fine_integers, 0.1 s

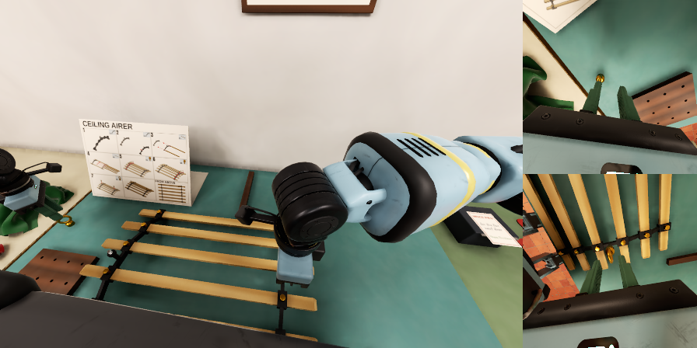R 304 -23 189, 0 0 -100, 100 0 0, 30. L 394 704 88, 1 -2 -100, -68 -74 1, 30. Base. Head 8 44. Camera 173 12 562, 71 10 -69, 14 -99 0
30437,-2287,18898,-22246,-22176,19,3047,39418,70446,8758,29168,-11340,258,2968,0,0,0,1395,7669

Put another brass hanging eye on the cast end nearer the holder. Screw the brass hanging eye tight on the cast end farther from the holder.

30419,-2290,18899,-22246,-22177,18,3047,39707,72697,7658,29388,-10986,194,2968,1,-3,0,1425,7654
